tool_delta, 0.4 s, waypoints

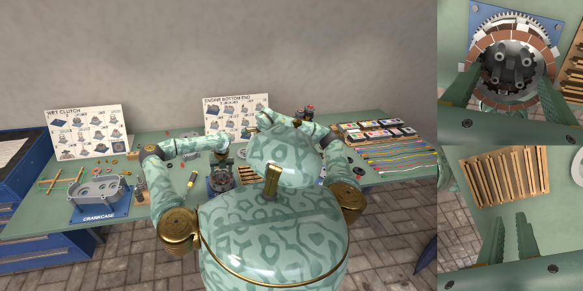R 194 669 688, 1 100 1, -16 -1 99, 16. L 8 758 647, 0 100 0, 99 0 13, 71. Base. Camera 865, 0 67 75, 100 1 0

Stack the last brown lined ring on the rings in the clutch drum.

R496527514500500494520 L501501520500500501516
